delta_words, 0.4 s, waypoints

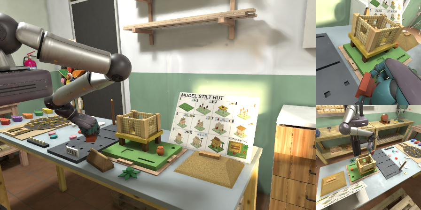R -336 368 989, -1 94 35, 100 1 1, 23, tips 15 21 124, 16 72 126, 6 45 63, -10 41 57, -22 41 51. Base. Camera 455, -1 23 97, 100 4 0

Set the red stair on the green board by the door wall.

R right 106 down 12 near 23 cw 20 close 15t501514497i502485497m500500500r500500500l500501499 B500500500
